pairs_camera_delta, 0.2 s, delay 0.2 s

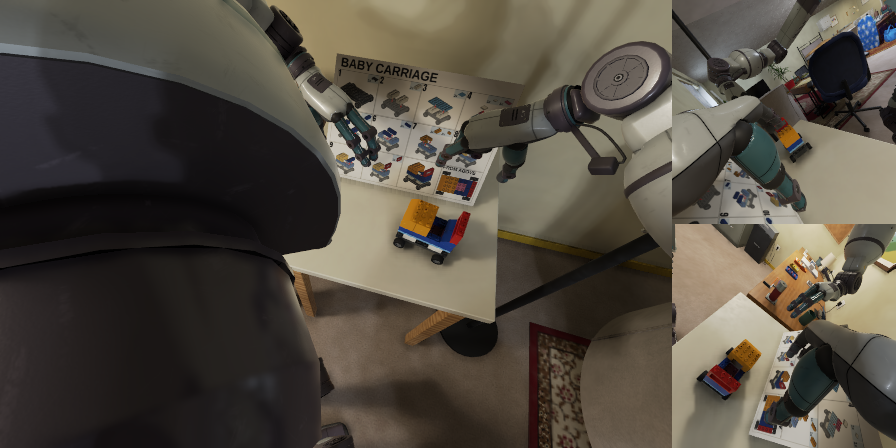R 269 -111 598, 8 34 94, -94 -28 18, 68, tips 21 -2 153, 21 118 154, 9 54 92. L 15 -160 659, 30 67 68, -69 -34 64, 119, tips 21 14 152, 30 -130 153, 6 -130 155. Base. Head 67 62. Camera 1444, 0 -48 -88

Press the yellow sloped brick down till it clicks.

R: position x=+17 y=-7 z=+0 rotation rx=+1.1 ry=-7.4 rz=-15.4 grip=+1 thumb thumb_x=+0 thumb_y=+1 thumb_z=+0 index index_x=+0 index_y=+0 index_z=+0 middle middle_x=+0 middle_y=+0 middle_z=+0 | L: position x=+0 y=+0 z=+0 thumb thumb_x=+0 thumb_y=+0 thumb_z=+0 index index_x=+0 index_y=+0 index_z=+0 middle middle_x=+0 middle_y=+0 middle_z=+0 | base forward=+0 left=+0 turn_left=+0.0
